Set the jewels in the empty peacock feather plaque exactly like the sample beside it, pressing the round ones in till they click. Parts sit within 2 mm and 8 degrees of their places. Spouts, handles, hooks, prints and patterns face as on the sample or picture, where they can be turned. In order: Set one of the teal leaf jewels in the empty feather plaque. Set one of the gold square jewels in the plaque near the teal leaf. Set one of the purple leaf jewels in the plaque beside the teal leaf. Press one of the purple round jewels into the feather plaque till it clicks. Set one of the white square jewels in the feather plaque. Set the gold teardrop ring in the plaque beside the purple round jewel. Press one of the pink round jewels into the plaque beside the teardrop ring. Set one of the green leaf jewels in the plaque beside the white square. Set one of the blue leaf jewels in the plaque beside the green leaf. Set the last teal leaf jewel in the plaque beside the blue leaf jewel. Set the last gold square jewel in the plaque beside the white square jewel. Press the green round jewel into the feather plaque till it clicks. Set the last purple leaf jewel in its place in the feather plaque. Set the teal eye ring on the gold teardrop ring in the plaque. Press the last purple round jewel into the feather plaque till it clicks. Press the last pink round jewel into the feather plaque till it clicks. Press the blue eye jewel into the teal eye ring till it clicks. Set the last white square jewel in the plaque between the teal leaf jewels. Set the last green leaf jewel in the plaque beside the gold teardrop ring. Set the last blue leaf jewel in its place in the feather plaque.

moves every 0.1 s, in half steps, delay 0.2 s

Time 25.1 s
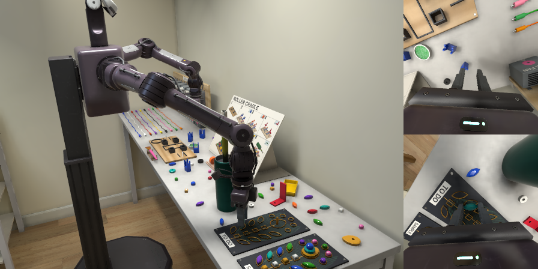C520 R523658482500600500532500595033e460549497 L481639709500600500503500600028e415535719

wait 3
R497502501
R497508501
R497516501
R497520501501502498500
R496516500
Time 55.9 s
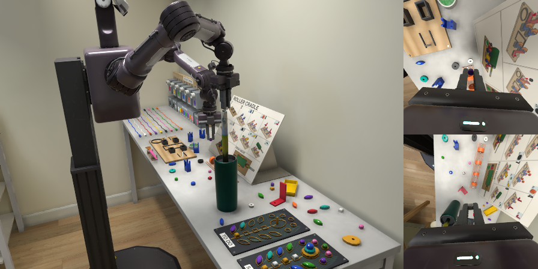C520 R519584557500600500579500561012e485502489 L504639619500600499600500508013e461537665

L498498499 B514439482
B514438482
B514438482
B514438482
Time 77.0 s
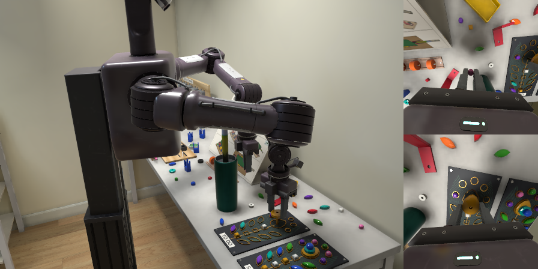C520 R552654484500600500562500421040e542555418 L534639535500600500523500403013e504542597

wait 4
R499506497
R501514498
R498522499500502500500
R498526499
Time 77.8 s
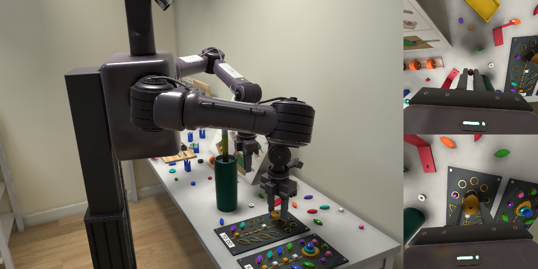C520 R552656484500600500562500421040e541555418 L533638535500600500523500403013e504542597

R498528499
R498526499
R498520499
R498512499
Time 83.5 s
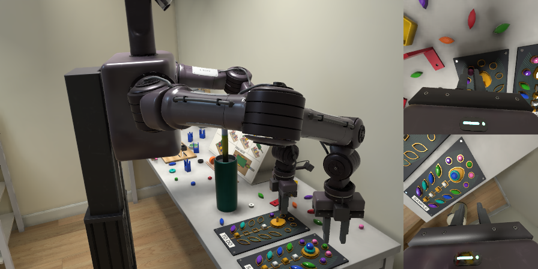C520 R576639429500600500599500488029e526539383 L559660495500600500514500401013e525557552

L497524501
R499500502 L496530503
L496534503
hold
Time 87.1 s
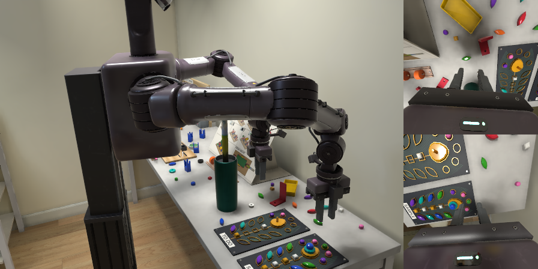C520 R582644465500600500593500538029e540541410 L541640535500600500523500403034e508543592

R512528574501468498500 L455492596500496500500
R509536570500472500500 L456494594500496500500
R509542557500478500500 L459496589502494501500
R506542540501482498500 L465498579502494501500
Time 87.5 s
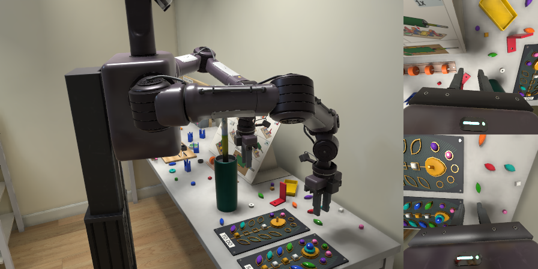C520 R584652481500600500582500558029e543545428 L531638556500600499526499404034e489541608

R501534521501490498500 L475500554
R500522504 L484500530500498500500
R501510498 L492498512
L497498501
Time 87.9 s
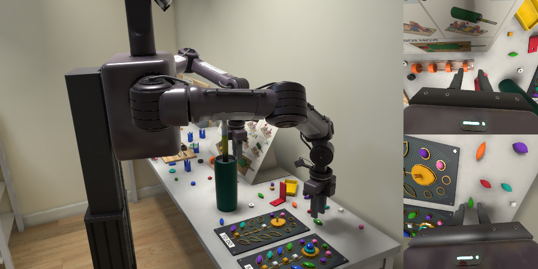C520 R585658486500600500578500563029e543550436 L526639567500600499529499404034e476542614

hold
hold
hold
hold
R498498495 L498498495
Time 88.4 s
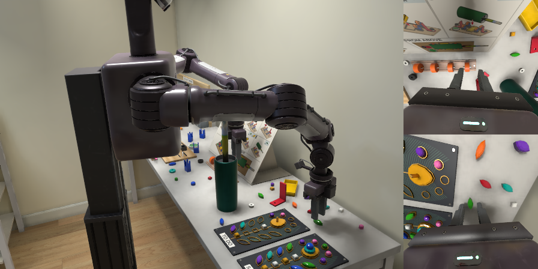C520 R585658486500600500578500563029e543551436 L526639567500600499529499404034e475543614

R497498492
hold
hold
hold
R499508497
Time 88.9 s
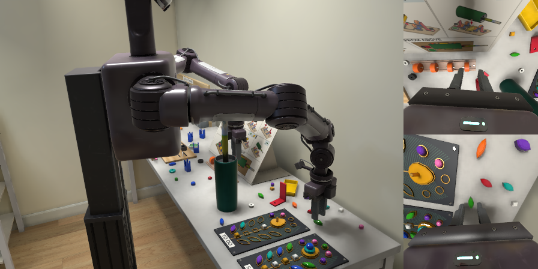C520 R585658485500600500578500563029e543550436 L526639567500600500529500404034e476542614

R497518496 L499498497
R497522496
R500520496500500500471
R497514496
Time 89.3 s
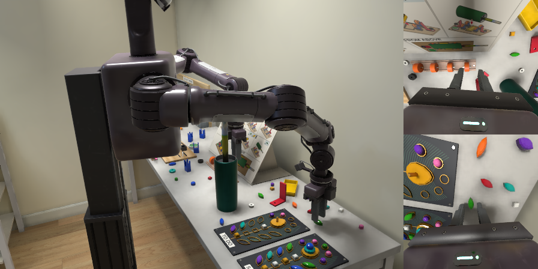C520 R585662485500600500578500563029e543553437 L526639567500600499529499404034e476542614

hold
R498500499
hold
hold
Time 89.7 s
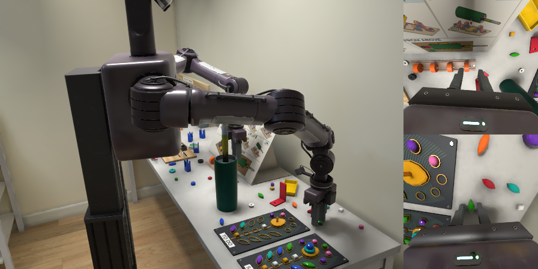C520 R585664485500600500578500563029e543554437 L526639567500600500529500404034e476542614

hold
hold
hold
R493482497
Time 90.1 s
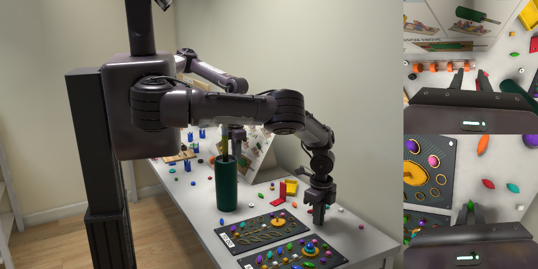C520 R585664485500600500578500563014e543554437 L526639567500600499529499404034e476542614

R487464494500496500500
R465448486500488500500
R437444475500478500500e503448442
R416452467502472501500e496450434 Le506498496
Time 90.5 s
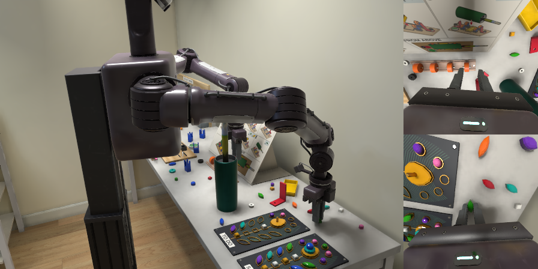C520 R582657484500600500575500566013e543549432 L526639567500600499529499404034e476542614

R406470465502468501500e491464438
R402488465499466502500
R403502466499468502500
R412520470500472500500
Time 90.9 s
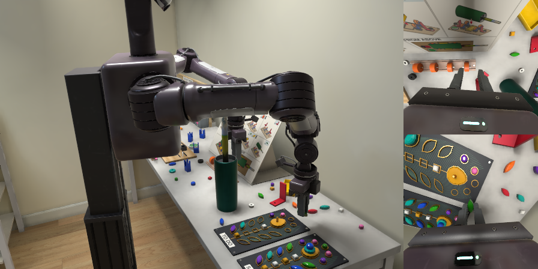C520 R563650476500600500558499582013e542540417 L526638567500600500529500404034e476542614

R430532476500476500500
R457534484499486502500e498532486
R480526491499494502500e500532491
R493514497500498500500
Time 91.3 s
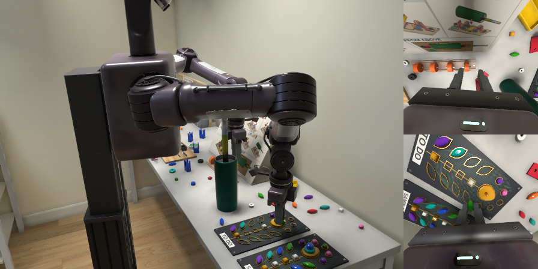C520 R548656471500600500543500590013e541543411 L526639567500600499529499404034e476542614

R498504499
hold
hold
hold
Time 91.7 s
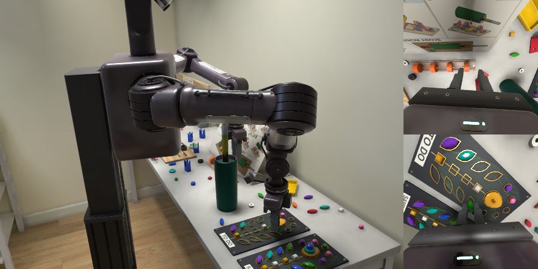C520 R547658471500600500542500591013e541545411 L526639567500600500529500404034e476542614

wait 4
R498500499
hold
hold
hold
R500504500
R501510498
R499518497
R499520497501498498500
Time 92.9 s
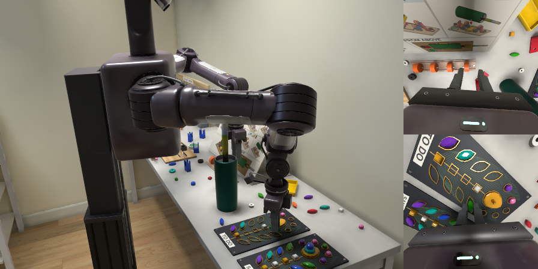C520 R548660471500600500542500591013e541546411 L526639567500600500529500404034e476542614

R499516497
R498512499
hold
hold
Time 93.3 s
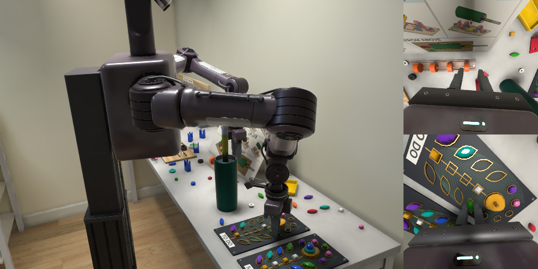C520 R548662471501600500541500591013e541548412 L526638567500600500529500404034e476542614

hold
R498502499500500500510
R498500499500500500507
hold
hold
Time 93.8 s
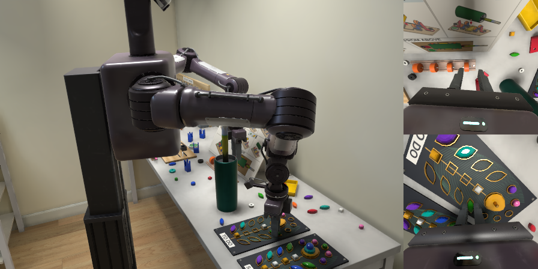C520 R548662471500600500541500591013e541548412 L526639567500600500529500404034e476542614

hold
hold
hold
hold
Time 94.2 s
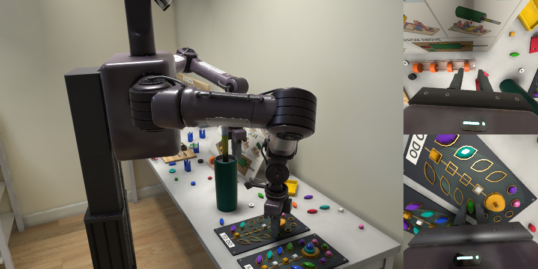C520 R548663471500600500541500591020e541548412 L526639567500600500529500404034e476542614

R501482498
R504462502500502500500
R514438509500504500500
R524420515500504500500
R533410520500506500500
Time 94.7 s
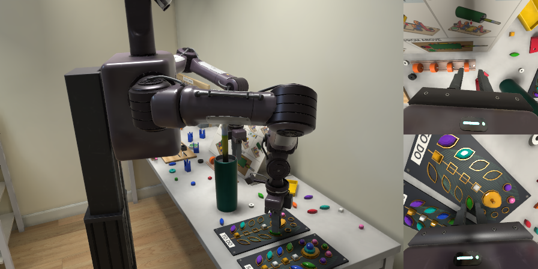C520 R550655472501600500543500591020e541544411 L526639567500600500529500404034e476542614

R537410524500506500500e500452518
R541412526500506500500e501452522
R540412528500508500500e500458524
R541414526500508500500e499460526
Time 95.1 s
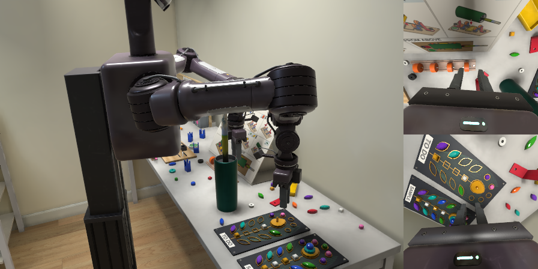C520 R559633478501600500547500588020e540533413 L526639567500600500529500404034e476542614

R543414527500508500500e498458532
R545414527500508500500e493444543
R545416527500508500500e491444549
R541422526500506500500e488448550
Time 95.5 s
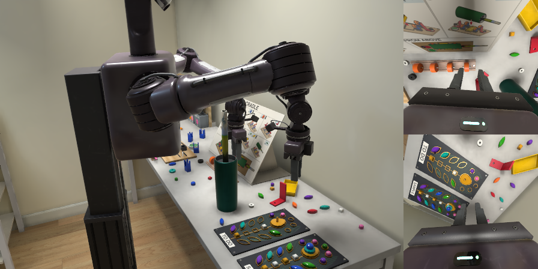C520 R567617484500600500552500585020e539523420 L526639567500600500529500404034e476542614

R534434522500506500500e490460546
R525454514e493476534
R514472507502502501500e496488522
R506488501e500496515
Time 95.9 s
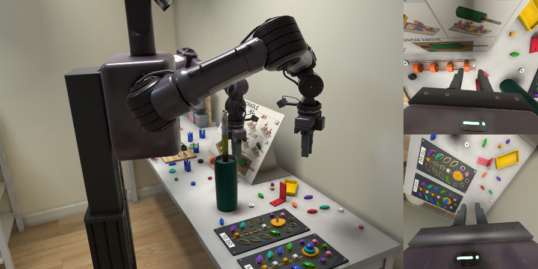C520 R575602490500600500555500583020e536514428 L526639567500600499529499404034e476542614

R501496498e501502507
hold
hold
hold
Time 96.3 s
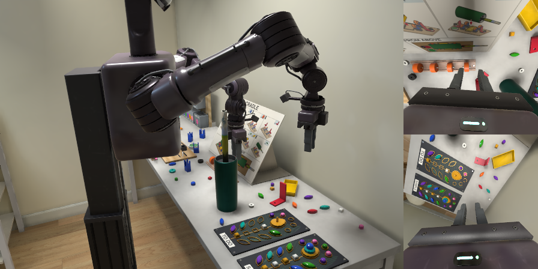C520 R576601490500600501556500583020e536513429 L526639567500600500529500404034e476542614

hold
R497500496
hold
R497500496
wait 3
B500501505
B501503513
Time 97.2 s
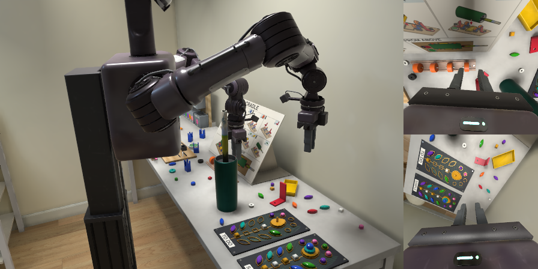C520 R576601490500600501556500583020e536513429 L526639567500600500529500404034e476542614

B501505523
L497500501 B502508532
R497498501498500499500 B502510541
B502511548
